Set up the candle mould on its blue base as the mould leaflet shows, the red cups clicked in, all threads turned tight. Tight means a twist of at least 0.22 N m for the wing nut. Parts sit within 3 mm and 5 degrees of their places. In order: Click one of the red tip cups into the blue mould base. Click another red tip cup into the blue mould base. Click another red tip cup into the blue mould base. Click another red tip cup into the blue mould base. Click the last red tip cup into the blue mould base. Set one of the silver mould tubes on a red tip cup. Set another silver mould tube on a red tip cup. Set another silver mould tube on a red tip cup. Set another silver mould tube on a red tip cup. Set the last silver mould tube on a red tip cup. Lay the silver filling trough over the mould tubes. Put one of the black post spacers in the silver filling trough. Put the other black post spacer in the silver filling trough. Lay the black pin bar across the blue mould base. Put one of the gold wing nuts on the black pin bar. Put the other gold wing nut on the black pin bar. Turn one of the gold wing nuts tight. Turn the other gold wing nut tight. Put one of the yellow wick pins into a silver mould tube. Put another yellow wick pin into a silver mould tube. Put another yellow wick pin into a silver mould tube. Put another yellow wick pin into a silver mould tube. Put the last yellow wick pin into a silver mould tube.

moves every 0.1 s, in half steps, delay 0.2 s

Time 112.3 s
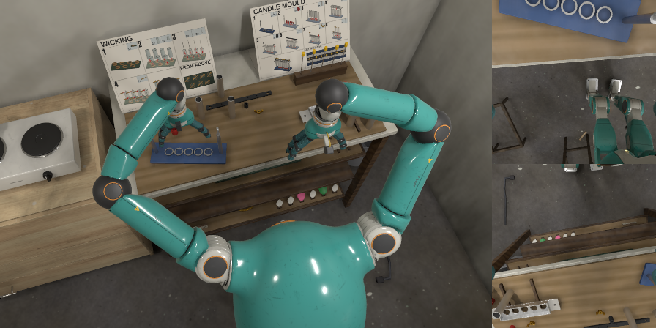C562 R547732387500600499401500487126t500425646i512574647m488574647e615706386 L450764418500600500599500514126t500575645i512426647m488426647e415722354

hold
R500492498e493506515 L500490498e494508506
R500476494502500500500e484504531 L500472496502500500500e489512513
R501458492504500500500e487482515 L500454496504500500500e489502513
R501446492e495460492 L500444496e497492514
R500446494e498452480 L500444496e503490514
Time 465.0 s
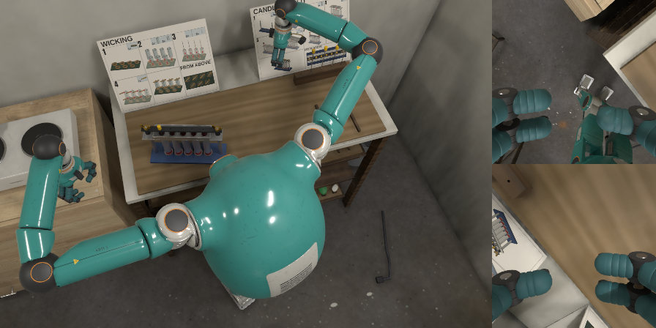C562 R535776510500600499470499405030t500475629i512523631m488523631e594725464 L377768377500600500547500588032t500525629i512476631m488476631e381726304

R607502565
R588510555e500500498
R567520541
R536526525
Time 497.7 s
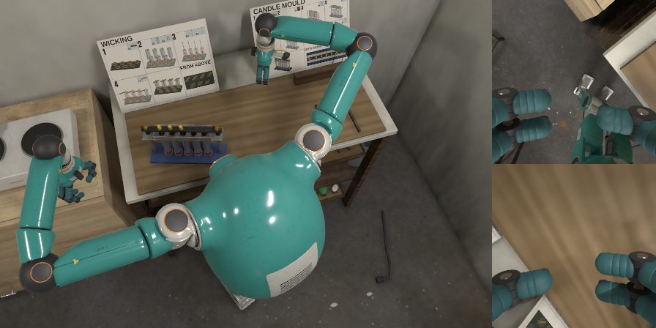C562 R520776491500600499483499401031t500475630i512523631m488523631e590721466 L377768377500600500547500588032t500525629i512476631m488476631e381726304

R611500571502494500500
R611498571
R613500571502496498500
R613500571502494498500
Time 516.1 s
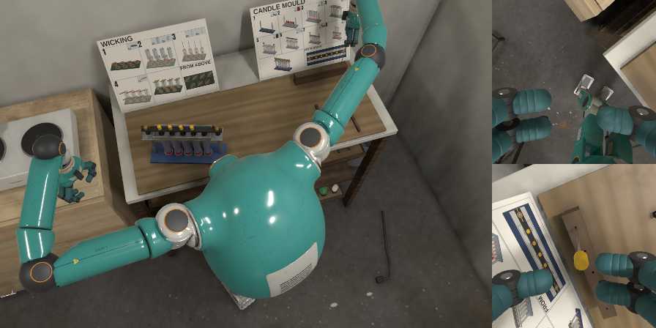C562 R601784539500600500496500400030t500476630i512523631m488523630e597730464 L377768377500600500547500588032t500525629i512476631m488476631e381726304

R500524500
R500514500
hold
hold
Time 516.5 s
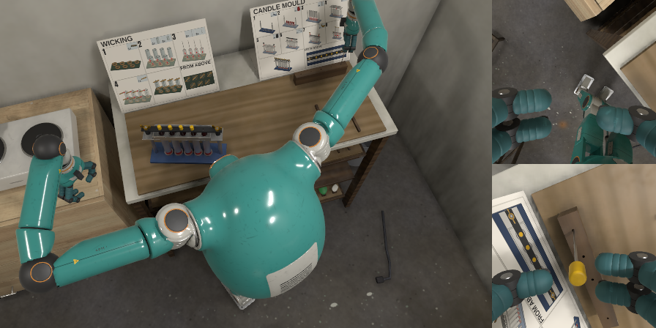C562 R601791538500600500496500400030t500476630i512523631m488523630e599732463 L377768377500600500547500588032t500525629i512476631m488476631e381726304

hold
Rt500506499i500495500m500495500
hold
Rt500505500i500495500
Rt500503500i500495500m500495500
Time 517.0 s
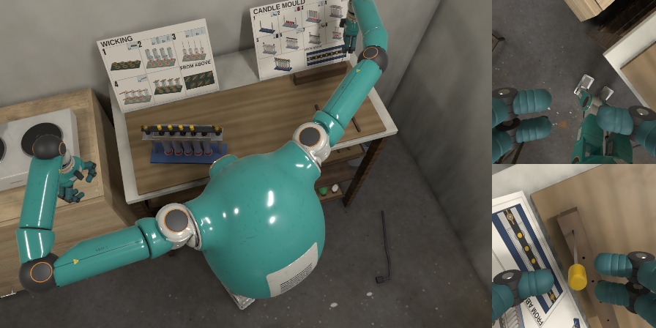C562 R601791538500600500496500400026t500478630i512521631m488521630e599732463 L377768377500600500547500588032t500525629i512476631m488476631e381726304

Ri500495500m500495500
Rt500502500i500495500
Rt500503500i500495500m500495500
Rt500504500i500495500m500495500
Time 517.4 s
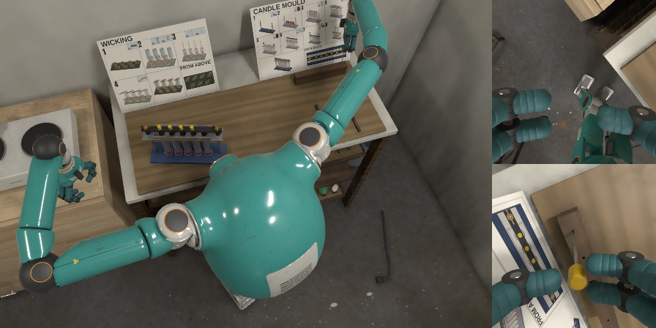C562 R601791538500600500496500400016t500482630i512515631m488515630e599732463 L377768377500600500547500588032t500525629i512476631m488476631e381726304

Rt500504500i500495500m500495500
Rt500504500i500495500m500495500
Rt500504500i500495500m500495500
Rt500502500i500495500m500495500
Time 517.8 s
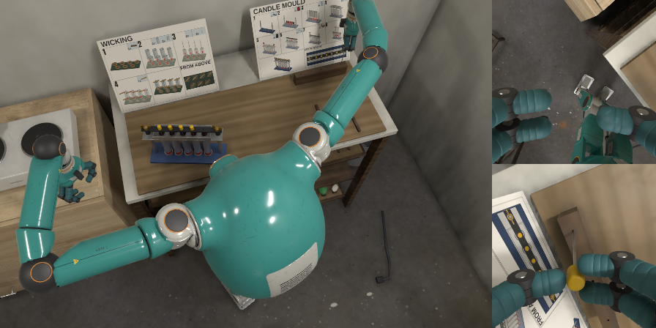C562 R601791538500600500496500400007t500486630i512510631m488510630e599732463 L377768377500600500547500588032t500525629i512476631m488476631e381726304

Rt500500499i500499499m500500499
Rt500502498i500498498m500499499
Rt500504496i500497497m500498497
Rt500505497m500497498
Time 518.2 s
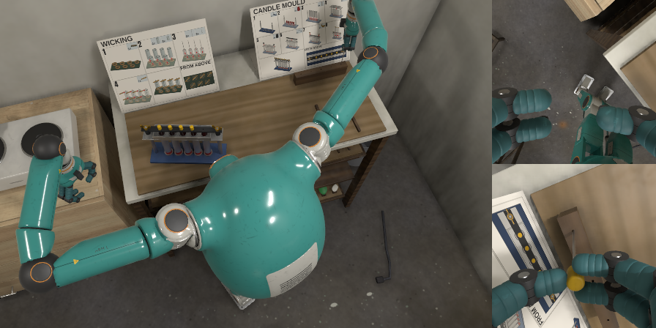C562 R601791538500600500496500400003t500487630i512507631m488508631e599732463 L377768377500600500547500588032t500525629i512476631m488476631e381726304

R500490500t500505497i500496498m500496498
R500472500t500505498
R498444500
R496410498
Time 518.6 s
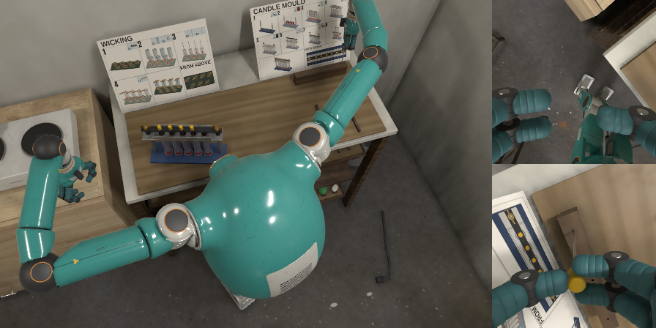C562 R601790538500600500496500400001t500489628i512506630m488507629e599732463 L377768377500600500547500588032t500525629i512476631m488476631e381726304

R481398488i500497499e486468497
R456406473
R427430456
R404460444
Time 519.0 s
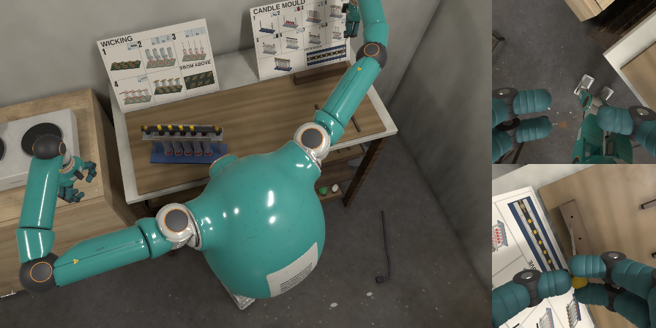C562 R597771537500600500496500400000t500490628i512504629m488507630e597727463 L377768377500600500547500588032t500525629i512476631m488476631e381726304

R389476437
R385482433
R383482431
R383484431
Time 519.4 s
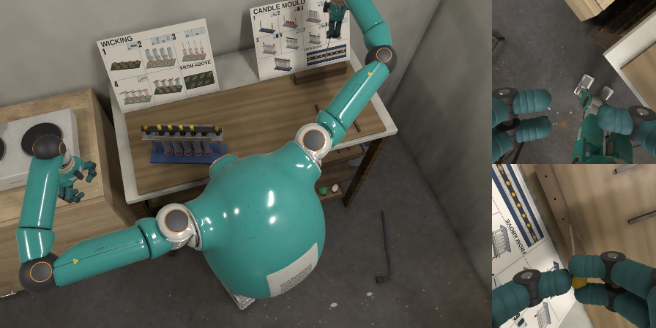C562 R576762524501600501496501400000t500490628i512504629m488507630e602724457 L377768377500600500547500588032t500525629i512476631m488476631e381725304

R383484431
R381484431e473482514
R381484433e465474517
R381482433
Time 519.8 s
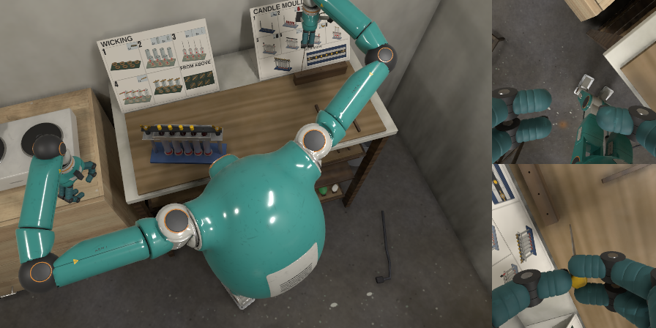C562 R551758509501600501496501400000t500490628i512504629m488507630e601723457 L377768377500600500547500588032t500525629i512476631m488476631e381725304

R381480431
R383486431496500502500
R383486431
R383484433e422460520
